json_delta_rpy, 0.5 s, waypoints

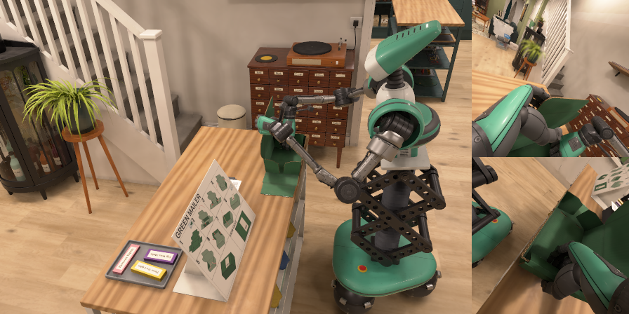R 486 -96 830, -1 -24 -97, 0 97 -24, 36, tips 14 24 124, 21 75 125, 4 76 125, -12 74 122, -27 73 109. L 553 92 1068, -8 -94 -34, -100 9 -3, 52, tips 15 -13 124, 21 -80 125, 4 -80 125, -12 -81 121, -27 -83 109. Base. Camera 248 1603 1884, 25 -80 -55, -96 -26 -6

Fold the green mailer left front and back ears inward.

{"right": {"position": {"x": 0.2, "y": -3.7, "z": -0.4}, "rotation": {"roll": -0.4, "pitch": 0.0, "yaw": 0.0}, "grip": 0.20, "thumb": {"thumb_x": 0.9, "thumb_y": 15.0, "thumb_z": -3.1}, "index": {"index_x": -0.9, "index_y": -9.2, "index_z": -1.0}, "middle": {"middle_x": 0.0, "middle_y": -5.4, "middle_z": -1.1}, "ring": {"ring_x": 0.0, "ring_y": -2.9, "ring_z": -1.0}, "little": {"little_x": 0.1, "little_y": -0.2, "little_z": 0.0}}, "left": {"position": {"x": 0.4, "y": -0.2, "z": -0.1}, "rotation": {"roll": 0.0, "pitch": 0.2, "yaw": -0.2}, "grip": 0.53, "thumb": {"thumb_x": 0.1, "thumb_y": 0.1, "thumb_z": 0.0}, "index": {"index_x": 0.0, "index_y": 0.0, "index_z": 1.0}, "middle": {"middle_x": 0.6, "middle_y": 0.2, "middle_z": 0.7}, "ring": {"ring_x": 0.0, "ring_y": 0.2, "ring_z": 0.0}}, "base": {"forward": 0.2, "left": 0.2, "turn_left": 0.0}}
